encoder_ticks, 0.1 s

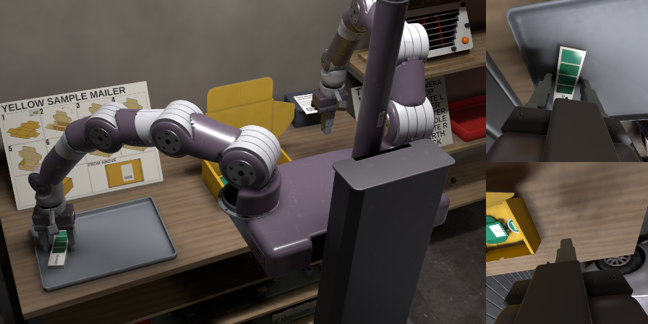R joints 9 26 46 77 1 30 -9, 457 -252 1012, 0 0 -100, -2 -100 0, 0. L joints 46 79 12 51 0 38 -66, 414 555 874, 0 0 -100, -34 -94 1, 58. Torso joints 872. Base. Camera -860 650 2050, 72 -35 -60, -41 -91 3
2155,2346,2574,2926,2055,2389,1945,0,2572,2943,2182,2633,2050,2484,1296,58,872,0,0,2048

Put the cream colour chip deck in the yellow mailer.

2155,2346,2574,2927,2055,2389,1945,0,2572,2952,2182,2627,2050,2479,1296,58,872,0,0,2048
